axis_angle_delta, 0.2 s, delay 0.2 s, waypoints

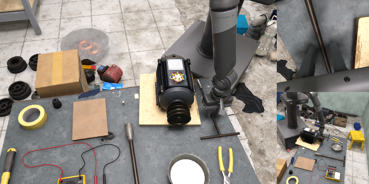R 547 223 13, 6 5 -100, 69 -72 0, 30. Camera 1180 293 871, -50 -38 -78, -59 81 -1

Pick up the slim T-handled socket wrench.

position: -0.1 0.0 0.0; rotation: -0.86 -0.43 0.29 0.1; gripper: 0.0
